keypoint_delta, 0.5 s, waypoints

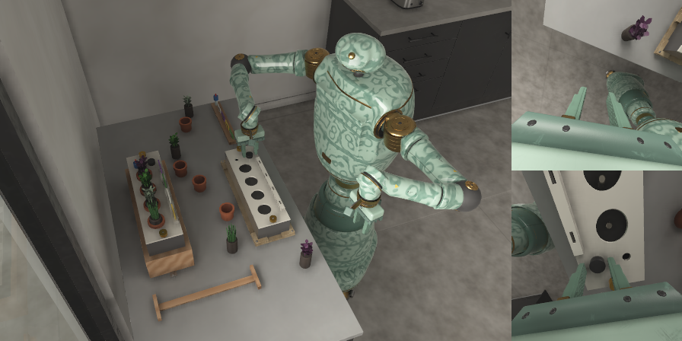R -23 1330 1370, 0 100 0, -94 0 -33, 40. L 339 1196 903, 1 100 0, -46 0 89, 38. Base. Camera 1438, 0 72 69, 100 0 0

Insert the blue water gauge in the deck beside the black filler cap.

R480460550504500501496500499 L499499500501501501501501501 B500500500
